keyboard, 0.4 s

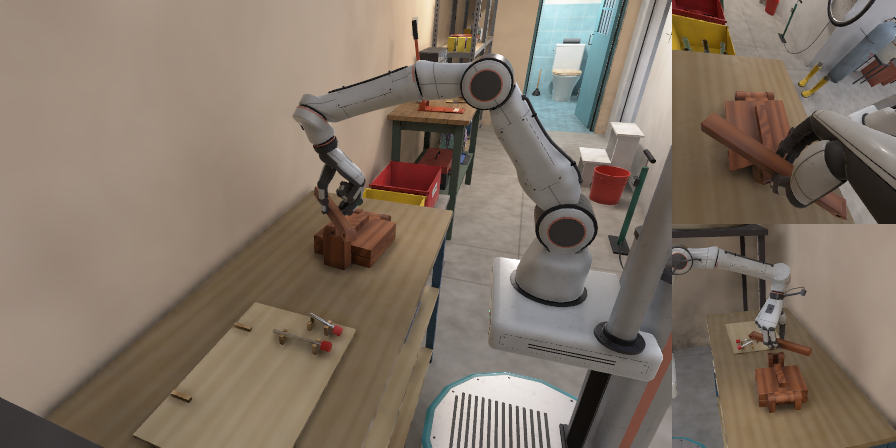R -21 527 1093, -28 96 -7, 91 29 28, 24, tips 21 44 176, 33 89 178, 8 89 177, -14 61 79, -31 60 72. Base. Camera 710, -1 47 88, 100 3 0

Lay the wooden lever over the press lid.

> d45 r3 w62 e24 j1 x15
